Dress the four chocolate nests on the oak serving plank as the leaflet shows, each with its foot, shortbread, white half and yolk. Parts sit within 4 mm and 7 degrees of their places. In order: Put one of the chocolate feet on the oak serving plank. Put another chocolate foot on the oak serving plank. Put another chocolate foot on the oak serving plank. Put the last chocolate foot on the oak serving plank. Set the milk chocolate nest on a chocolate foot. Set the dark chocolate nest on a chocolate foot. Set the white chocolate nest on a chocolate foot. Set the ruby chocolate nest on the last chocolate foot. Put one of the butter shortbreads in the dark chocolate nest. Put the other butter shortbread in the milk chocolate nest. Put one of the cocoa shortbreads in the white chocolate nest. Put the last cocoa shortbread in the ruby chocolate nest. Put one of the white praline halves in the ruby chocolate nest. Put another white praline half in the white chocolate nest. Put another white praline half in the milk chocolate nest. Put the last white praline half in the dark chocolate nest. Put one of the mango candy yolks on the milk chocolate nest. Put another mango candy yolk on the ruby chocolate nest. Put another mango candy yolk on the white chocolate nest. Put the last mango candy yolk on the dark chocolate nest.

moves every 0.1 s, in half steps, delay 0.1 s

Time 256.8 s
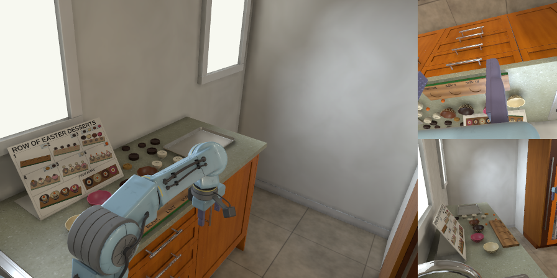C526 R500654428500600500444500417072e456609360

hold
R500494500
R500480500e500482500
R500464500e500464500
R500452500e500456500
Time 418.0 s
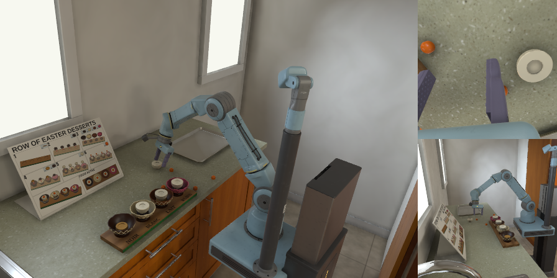C526 R447701594471593479442500581062e515614554

R488520573
R492518548503500499500
R497516526
R499510511
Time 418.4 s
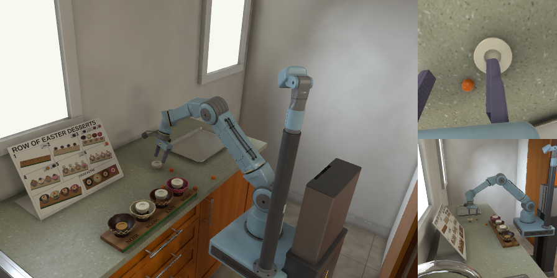C526 R444705608473594480441500581062e509623564

hold
hold
hold
hold
R493506510
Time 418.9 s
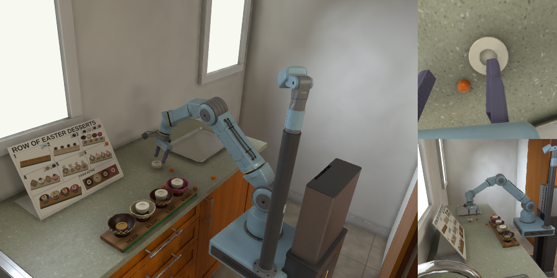C526 R444706609472594480441500581062e509624565

R484516521
R480532528497502501500
R481540526
R490540515
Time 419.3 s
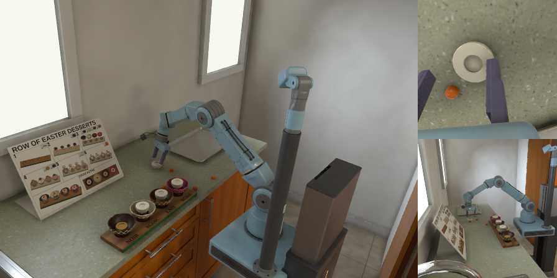C526 R441711613472594479442501581062e506628568

R498532504
R503520499
R503512499
R502508496
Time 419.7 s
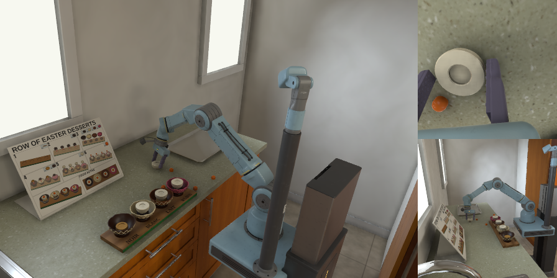C526 R441717614472594479442500582062e504633571

hold
hold
hold
R501500498500500500487
hold
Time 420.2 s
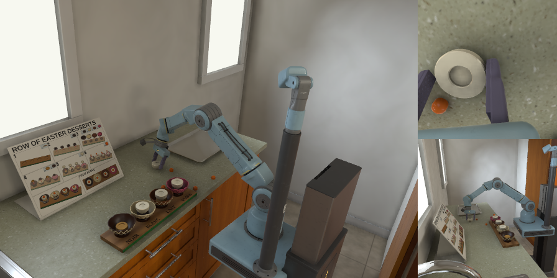C526 R441718614472594480442500581062e504633571

hold
hold
hold
R500500500500500500496
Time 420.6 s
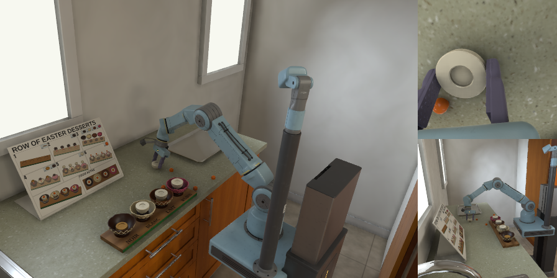C526 R441718613472594480442500581051e504632571

hold
hold
R500494500
R498486499
R498476487
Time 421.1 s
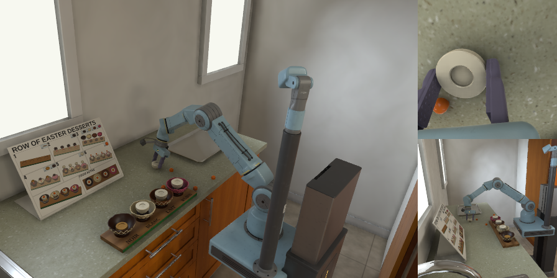C526 R441717613472594479442500581051e504632571

R494472469
R488470441
R482470420
R482472404
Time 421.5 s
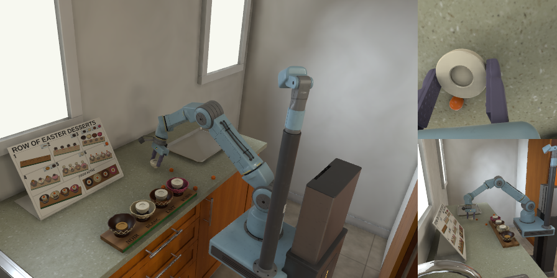C526 R439712607472594480442500581051e505627566

R480476398
R477478395
R477478392
R479478391
